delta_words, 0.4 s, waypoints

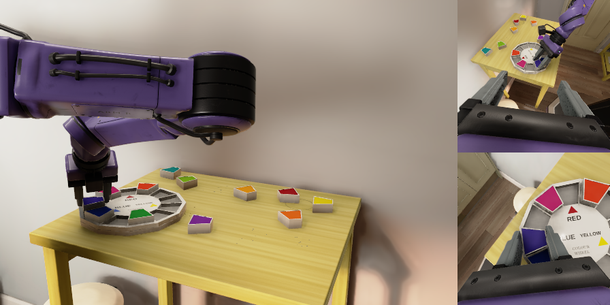R -294 330 833, -22 82 52, 92 0 38, 44. L -504 132 890, 82 56 -12, -21 10 -97, 94. Camera 382, 0 27 96, 100 0 0

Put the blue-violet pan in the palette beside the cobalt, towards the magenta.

R down 11 close 5 L right 0
